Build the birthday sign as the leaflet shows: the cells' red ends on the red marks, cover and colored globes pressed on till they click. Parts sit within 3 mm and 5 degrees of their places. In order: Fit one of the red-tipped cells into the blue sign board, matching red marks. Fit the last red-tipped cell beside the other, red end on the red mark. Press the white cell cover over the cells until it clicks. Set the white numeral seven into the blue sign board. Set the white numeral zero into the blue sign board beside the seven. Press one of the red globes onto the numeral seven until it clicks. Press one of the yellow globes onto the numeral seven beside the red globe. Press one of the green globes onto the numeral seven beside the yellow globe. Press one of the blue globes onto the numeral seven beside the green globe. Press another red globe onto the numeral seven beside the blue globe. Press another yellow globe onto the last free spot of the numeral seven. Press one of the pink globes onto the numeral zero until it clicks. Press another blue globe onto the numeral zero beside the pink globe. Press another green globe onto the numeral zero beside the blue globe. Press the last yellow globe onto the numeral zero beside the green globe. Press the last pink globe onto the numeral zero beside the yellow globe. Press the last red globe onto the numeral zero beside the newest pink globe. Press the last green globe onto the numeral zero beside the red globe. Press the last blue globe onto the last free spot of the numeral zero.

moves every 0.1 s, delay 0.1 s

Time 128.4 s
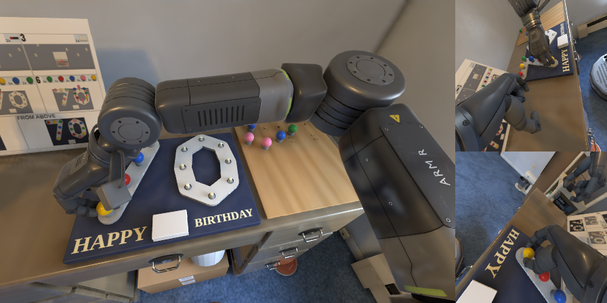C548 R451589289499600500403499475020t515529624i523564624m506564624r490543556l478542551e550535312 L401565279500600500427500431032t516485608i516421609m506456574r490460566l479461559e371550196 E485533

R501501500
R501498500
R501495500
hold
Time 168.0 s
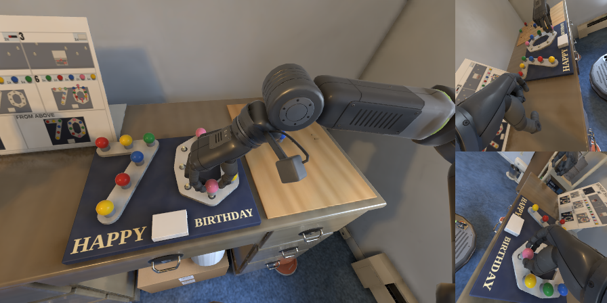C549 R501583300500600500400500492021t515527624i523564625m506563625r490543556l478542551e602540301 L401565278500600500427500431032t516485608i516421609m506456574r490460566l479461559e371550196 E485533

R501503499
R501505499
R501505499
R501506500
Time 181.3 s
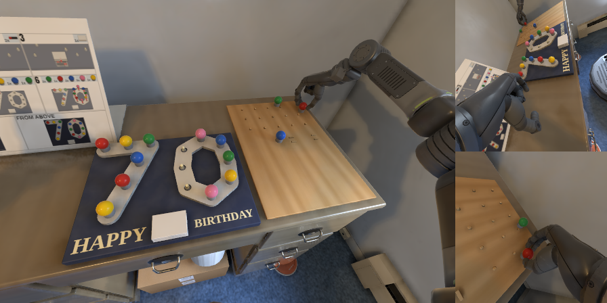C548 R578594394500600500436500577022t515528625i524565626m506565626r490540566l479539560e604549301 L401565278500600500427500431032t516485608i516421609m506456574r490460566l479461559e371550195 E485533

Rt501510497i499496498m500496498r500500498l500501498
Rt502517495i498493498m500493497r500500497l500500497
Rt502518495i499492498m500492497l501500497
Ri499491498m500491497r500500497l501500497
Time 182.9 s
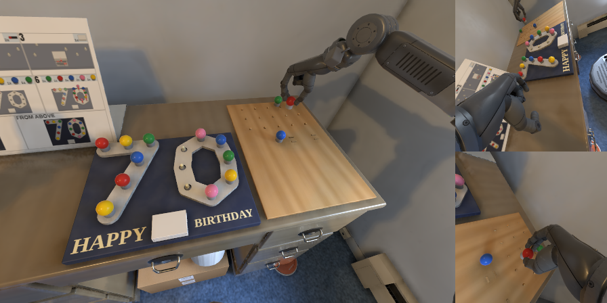C549 R553576371501600500429500571019t515529624i524563626m507564625r490542557l478541552e614540292 L401565278500600500427500431032t516485608i516421609m506456574r490460566l479461559e371550195 E485533

R453500454500495501500
R453499454499495500500
R453499454499495500500e494491504
R453498454500494500500
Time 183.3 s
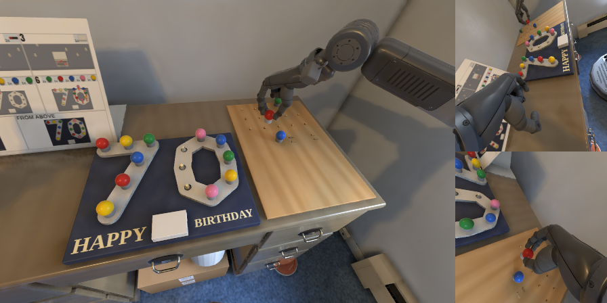C548 R535576352500600500424500565019t515529624i524563626m507564625r490542556l478542551e616540291 L401565278500600500427500431032t516485608i516421609m506456574r490460566l479461559e371550196 E485533

R453499454500494501500
R453499455499495501500
R454499455499495501500
R454499455500495500500e474486516
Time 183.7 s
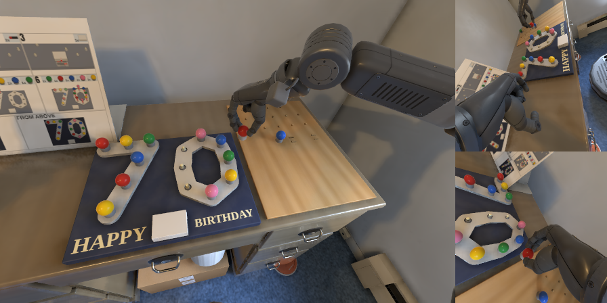C548 R516576334500600500420500560019t515529624i524563626m507564625r490542556l478542551e611536294 L401565278500600500427500431032t516485608i516421609m506456574r490460566l479461559e371550196 E485533

R454499454500495500500
R454500454500495500500t503517494r500501500
R456501456500495501500
R462507462500495501500e465492515
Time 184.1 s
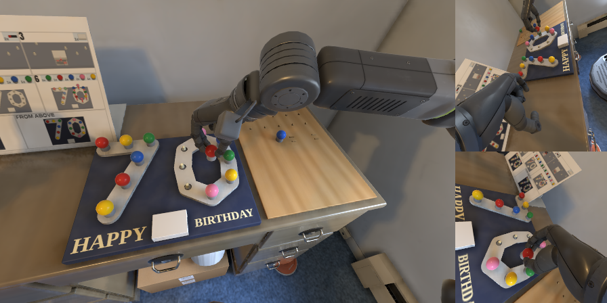C549 R497576316500600501416500554019t516530624i524563626m507564625r490543556l478542551e599531301 L401565278500600500427500431032t516485608i516421609m506456574r490460566l479461559e371550196 E485533

R471513471500496500500e470495512
R484516483
R494515493
R500509499
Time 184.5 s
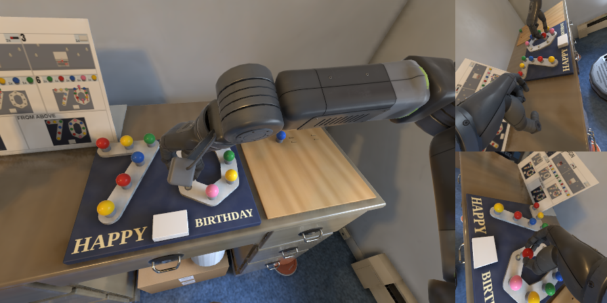C548 R487582306501600500414500550019t516530624i524563626m507564625r490543556l478542551e587529306 L401565278500600500427500431032t516485608i516421609m506456574r490460566l479461559e371550196 E485533

R502504499
Rt501517495
hold
hold
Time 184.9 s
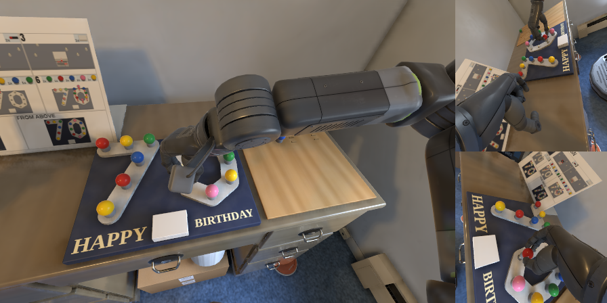C548 R487584305500600501414500550019t516530624i524563626m507564625r490543556l478542551e586530307 L401565278500600500427500431032t516485608i516421609m506456574r490460566l479461559e371550196 E485533

R501499500
hold
R502499500
R502499500
hold
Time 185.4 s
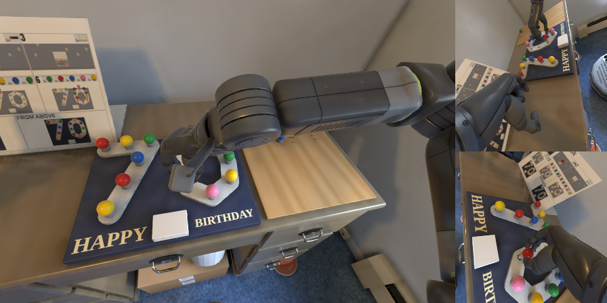C548 R487584306500600500414500550019t516529624i524563626m507564625r490543556l478542551e587530307 L401565278500600500427500431032t516485608i516421609m506456574r490460566l479461559e371550196 E485533

hold
R502500499t501521493i498489496m499489495
R502502498t501522493
R502504498t502523493i498488496m499488495
R501505499
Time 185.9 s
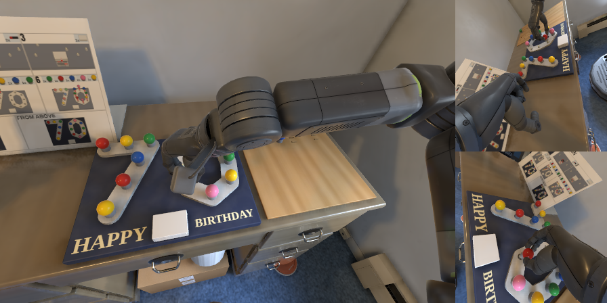C548 R487584305500600501414500550018t515530624i524562625m506564625r490543556l478542551e587531307 L401565278500600500427500431032t516485608i516421609m506456574r490460566l479461559e371550196 E485533

R501506500
R501507500
R501509499
R501510499
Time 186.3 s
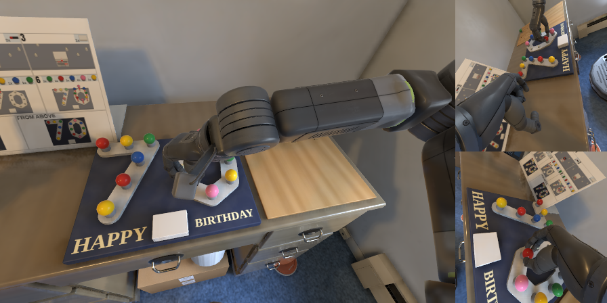C548 R487587305500600500414500550018t515530624i525562625m506563625r490543556l478542551e587532307 L401565278500600500427500431032t516485608i516421609m506456574r490460566l479461559e371550196 E485533

R501510500
R502511500
R502507500
R502502500
